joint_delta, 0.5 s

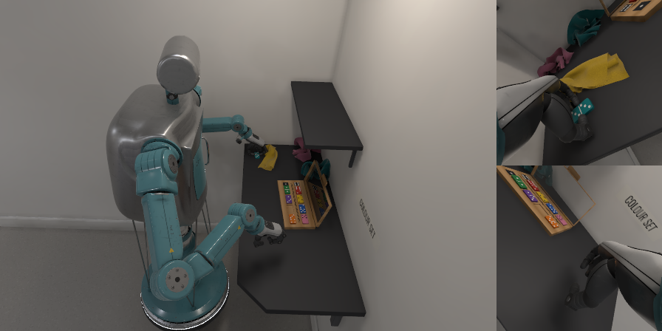R joints 25 57 -44 132 26 -69 47, 402 -216 73, 0 0 -100, 97 25 0, 23, tips 16 21 106, 16 73 108, 6 44 74. L joints -19 31 18 117 31 -59 8, 364 420 -2, 0 0 -100, -99 -12 0, 12, tips 17 -26 106, 18 -64 108, 7 -43 74. Torso joints 309. Base. Camera 322 -902 961, 0 79 -61, 100 2 3

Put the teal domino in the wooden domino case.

R500500500500500500500501t500500500i500500500m500500500 L500500500500500500500488t500497499i501504499m500500495
